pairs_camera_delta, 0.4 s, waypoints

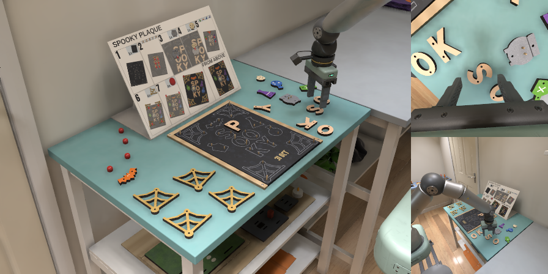R 350 -121 1398, 1 83 56, -32 -52 79, 66. Base. Camera 1537, -1 -83 -56

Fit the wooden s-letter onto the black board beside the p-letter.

position x=+1 y=+28 z=+19 rotation rx=+0.1 ry=+0.3 rz=+0.1 | base forward=+0 left=+0 turn_left=+0.0
